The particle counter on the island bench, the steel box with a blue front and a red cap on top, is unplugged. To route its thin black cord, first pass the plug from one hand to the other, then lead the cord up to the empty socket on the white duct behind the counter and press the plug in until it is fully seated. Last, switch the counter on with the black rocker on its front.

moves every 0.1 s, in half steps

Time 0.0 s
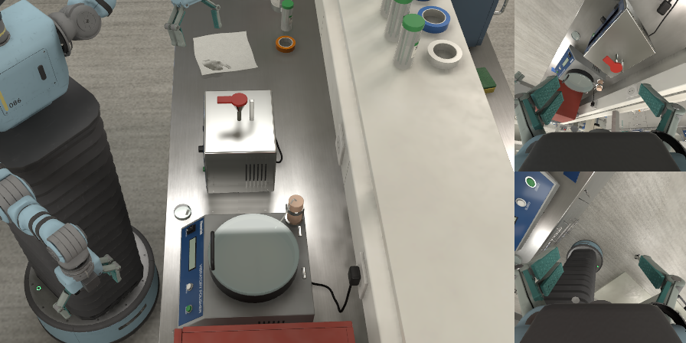C554 R408824399500600500432500427120e367786437 L465767550520590462571514569120e427740619

L500500500500500500460
L511512506503492502460
L530528513508478503460
L550548523512462504460
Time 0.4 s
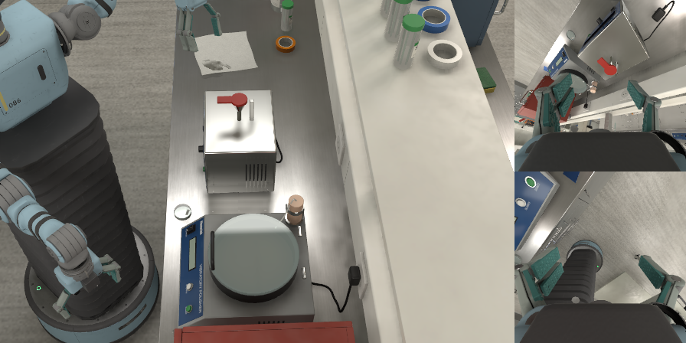C554 R408824399500600500432500427120e367786437 L470771552522592467562512577079e428741619

L564566531514450505460
L573576535515444504460
L579584542513438502465
L582588544508432499500
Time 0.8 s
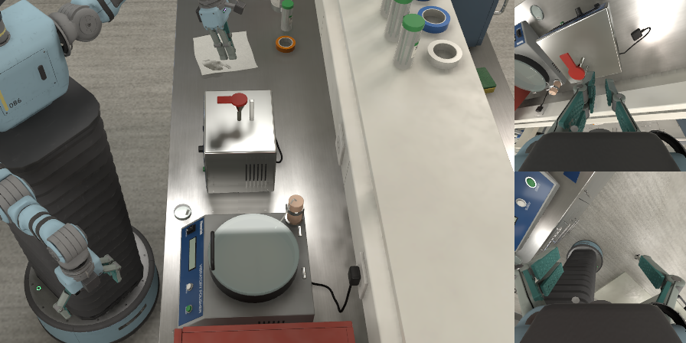C554 R408824398500600500432500427120e367786437 L486788560528595486524507597017e436750615

L580586543501428498500
L577582541494428498500
L574578538485426496500
L569572535479428494500e511540496
